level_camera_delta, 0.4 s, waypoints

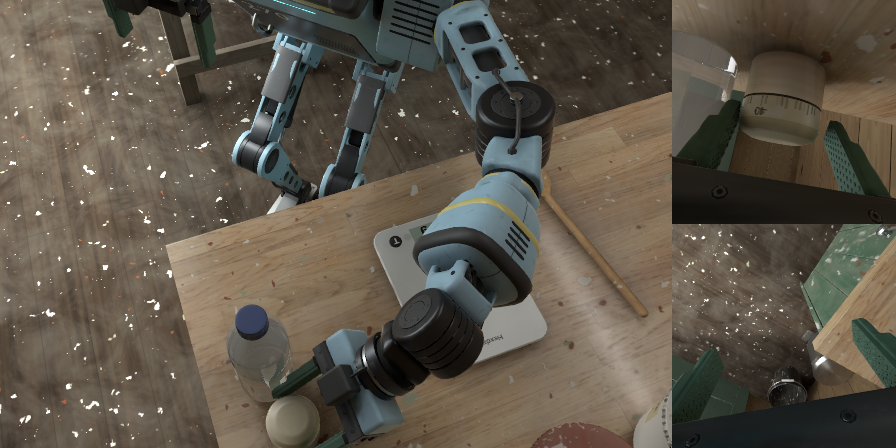R -204 562 590, 0 100 0, 91 0 -42, 110. L -39 752 175, -71 64 -29, 37 0 -93, 72. Camera 1713, 1 86 51, 100 -1 0

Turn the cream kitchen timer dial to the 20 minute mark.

R500500500 L500500500501499499475
